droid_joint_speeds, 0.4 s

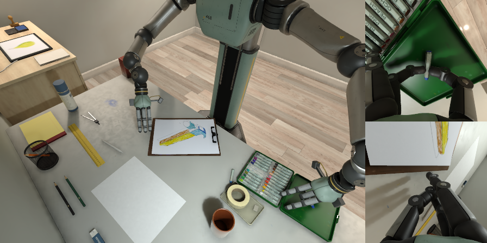R joints 44 26 -54 88 -51 -31 53, 628 4 41, 41 50 -76, 36 68 64, 0, tips 0 25 136, 23 9 155, 0 32 156, -23 9 155. L joints 78 73 -107 50 -65 22 29, 422 691 10, 4 -11 -99, -73 67 -10, 4, tips 0 14 128, 23 -95 136, 0 -8 131, -23 -92 138. Torso joints 688. Camera 941 553 722, -49 -48 -73, -70 72 0

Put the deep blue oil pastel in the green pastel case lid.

[0.00, 0.00, 0.00, 0.00, 0.00, 0.00, 0.00, 1.00, 0.000, 0.000, 0.000, 0.000, 0.000, 0.000, 0.000, -0.001, 0.003, 0.000, 0.000, 0.000, -0.04, 0.03, 0.02, -0.02, 0.06, 0.09, -0.03, 1.00, 0.000, 0.000, 0.000, 0.000, 0.000, 0.000, 0.000, 0.000, 0.000, 0.000, 0.000, 0.000, 0.000]
